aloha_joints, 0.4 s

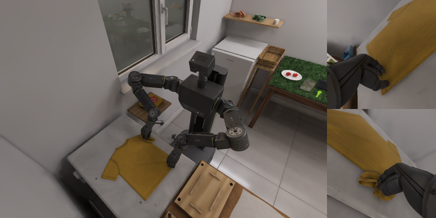R joints 116 46 -129 132 -131 66 -78, 459 -160 863, 0 0 -100, 100 -7 0, 0, tips 14 39 102, 18 50 105, 3 47 103, -10 45 102, -24 46 92. L joints 113 33 -126 119 54 -58 97, 504 91 864, 1 0 -100, -100 7 -1, 20, tips 13 -23 105, 18 -55 105, 4 -55 105, -10 -55 102, -23 -57 92. Torso joints 625. Base. Camera 876 364 1843, -52 -45 -72, -63 77 -3
[1.980, 0.572, -2.198, 2.081, 0.943, -1.017, 1.696, 0.25, 0.013, -0.023, 0.105, 0.018, -0.055, 0.105, 0.004, -0.055, 0.105, -0.010, -0.055, 0.102, -0.023, -0.057, 0.092, 2.023, 0.811, -2.255, 2.308, -2.287, 1.145, -1.366, 0.00, 0.014, 0.039, 0.102, 0.018, 0.050, 0.105, 0.003, 0.047, 0.103, -0.010, 0.045, 0.102, -0.024, 0.046, 0.092, 0.625, 0.000, 0.000, 0.000]

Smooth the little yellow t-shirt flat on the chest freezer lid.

[1.989, 0.573, -2.193, 2.085, 0.964, -1.018, 1.687, 0.29, 0.013, -0.020, 0.105, 0.018, -0.055, 0.106, 0.004, -0.056, 0.105, -0.010, -0.055, 0.102, -0.023, -0.057, 0.091, 2.019, 0.808, -2.256, 2.305, -2.288, 1.143, -1.365, 0.00, 0.016, 0.059, 0.090, 0.017, 0.035, 0.099, 0.004, 0.043, 0.102, -0.010, 0.045, 0.102, -0.023, 0.047, 0.092, 0.625, 0.000, 0.000, 0.000]
